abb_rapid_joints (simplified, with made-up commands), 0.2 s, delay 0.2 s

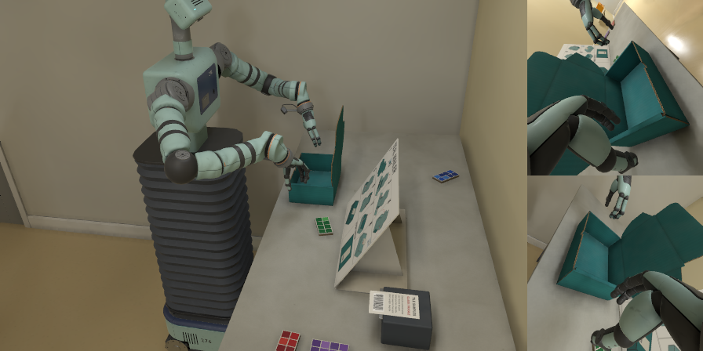R joints 38 69 -48 118 84 -56 10, 425 -206 126, 9 -4 -100, 54 84 2, 51, tips 12 8 105, 18 71 105, 3 71 105. L joints 32 47 -38 118 71 -75 10, 435 129 121, 24 8 -97, -42 91 -3, 45, tips 12 -10 104, 18 -68 105, 3 -68 106. Torso joints 347. Base. Camera 687 -1520 922, -24 84 -49, 97 23 -7
T_ROB_R: MoveAbsJ [38.1,69.2,-47.7,117.9,84.2,-55.8,9.6], v10, fine, tool0;
T_ROB_R: g_MoveTo 51.2;
T_ROB_R: Set_thumb [12.2,7.6,104.6];
T_ROB_R: Set_index [18.0,71.5,105.4];
T_ROB_R: Set_middle [3.3,71.3,105.5];
T_ROB_L: MoveAbsJ [32.4,47.1,-37.7,118.4,71.4,-75.3,9.6], v10, fine, tool0;
T_ROB_L: g_MoveTo 45.0;
T_ROB_L: Set_thumb [12.4,-10.5,104.3];
T_ROB_L: Set_index [18.0,-68.0,105.1];
T_ROB_L: Set_middle [3.1,-68.1,105.5];
Set_torso [347.2];
Set_base [0.0,0.0,0.0];

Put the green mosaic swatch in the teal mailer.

T_ROB_R: MoveAbsJ [38.6,66.4,-46.2,112.9,67.6,-64.2,41.2], v300, fine, tool0;
T_ROB_R: g_MoveTo 65.6;
T_ROB_R: Set_thumb [12.2,0.4,104.6];
T_ROB_R: Set_index [18.0,78.8,105.4];
T_ROB_R: Set_middle [3.3,78.6,105.5];
T_ROB_L: MoveAbsJ [32.6,46.9,-37.8,118.0,71.4,-75.2,9.5], v20, fine, tool0;
T_ROB_L: g_MoveTo 45.1;
T_ROB_L: Set_thumb [12.5,-10.3,104.3];
T_ROB_L: Set_index [17.9,-68.2,105.1];
T_ROB_L: Set_middle [3.1,-67.7,105.5];
Set_base [-0.1,-0.2,0.0];
